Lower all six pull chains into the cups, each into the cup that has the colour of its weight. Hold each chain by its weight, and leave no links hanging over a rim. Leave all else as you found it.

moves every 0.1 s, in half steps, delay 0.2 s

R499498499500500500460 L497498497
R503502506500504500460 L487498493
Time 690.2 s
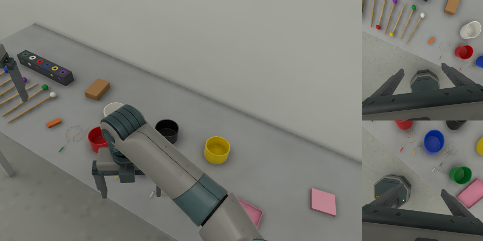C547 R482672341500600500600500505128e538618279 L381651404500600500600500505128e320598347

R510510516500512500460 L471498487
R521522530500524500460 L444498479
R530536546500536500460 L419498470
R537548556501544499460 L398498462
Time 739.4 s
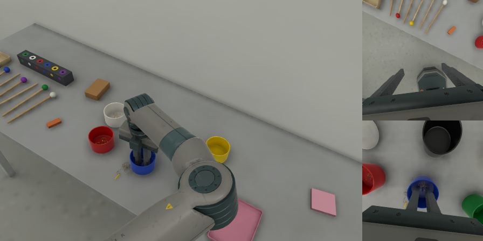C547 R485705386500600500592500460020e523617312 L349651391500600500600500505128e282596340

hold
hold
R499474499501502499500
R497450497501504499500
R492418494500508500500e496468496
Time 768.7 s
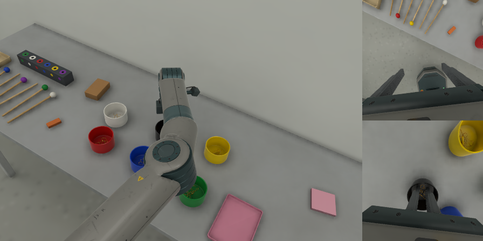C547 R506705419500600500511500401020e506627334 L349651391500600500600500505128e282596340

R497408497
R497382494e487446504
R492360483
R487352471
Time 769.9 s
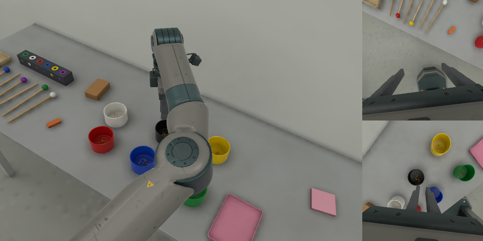C547 R501666408500600501511501401020e512609323 L349651391500600500600500505128e282596340

hold
R499498496
hold
hold
hold
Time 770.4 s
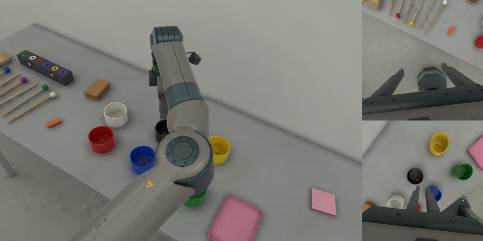C547 R501665408500600500511500401020e512608323 L349651391500600500600500505128e282596340

hold
hold
hold
hold
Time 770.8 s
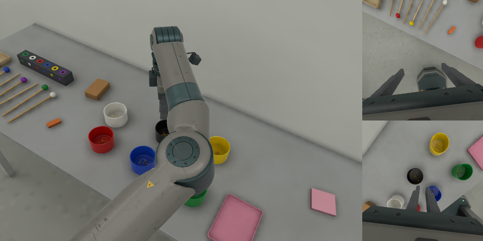C547 R501665408500600500511500401020e512608323 L349651391500600500600500505128e282596340

hold
hold
hold
hold
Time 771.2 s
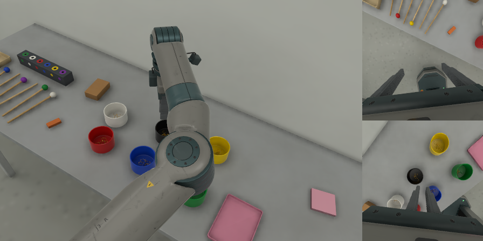C547 R501665408500600500511500401020e512608323 L349651391500600500600500505128e282596340

done
